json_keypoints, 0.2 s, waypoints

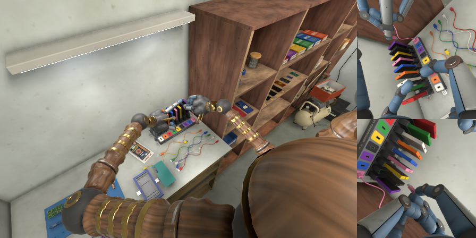R 771 -142 262, 86 21 -47, 51 -17 84, 0, tips 0 32 117, 10 0 176, 1 -8 152, -10 0 176. L 740 23 245, 24 -70 -68, -97 -18 -15, 29, tips 0 25 162, 146 0 157, 0 -24 163, -146 0 158. Base. Camera 138 368 1020, 55 -38 -74, -59 -80 -3
{"right": {"points": [668.4, -166.6, 318.8, 765.9, -140.1, 253.4, 776.1, -143.5, 270.3], "thumb": [0.0, 32.5, 116.9], "index": [9.7, -0.3, 176.2], "middle": [0.8, -7.7, 151.5], "ring": [-9.7, 0.0, 176.4]}, "left": {"points": [710.8, 106.5, 326.6, 715.7, 18.6, 241.5, 763.4, 27.6, 249.0], "thumb": [0.0, 24.5, 162.4], "index": [146.2, 0.0, 157.0], "middle": [0.1, -24.2, 162.7], "ring": [-145.7, 0.2, 157.9]}, "base": [0.0, 0.0, 0.000]}

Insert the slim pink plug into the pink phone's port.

{"right": {"points": [689.3, -148.3, 313.5, 788.8, -135.8, 247.0, 798.6, -137.5, 264.3], "thumb": [0.0, 34.7, 121.7], "index": [-10.6, 0.2, 162.5], "middle": [0.1, -20.3, 140.3], "ring": [11.0, -0.7, 161.8]}, "left": {"points": [707.6, 143.6, 321.5, 719.0, 69.7, 224.4, 766.1, 77.9, 236.2], "thumb": [0.0, 24.9, 162.5], "index": [146.7, 0.0, 157.2], "middle": [0.1, -24.8, 162.3], "ring": [-145.1, 0.2, 158.4]}, "base": [0.0, 0.1, 0.000]}
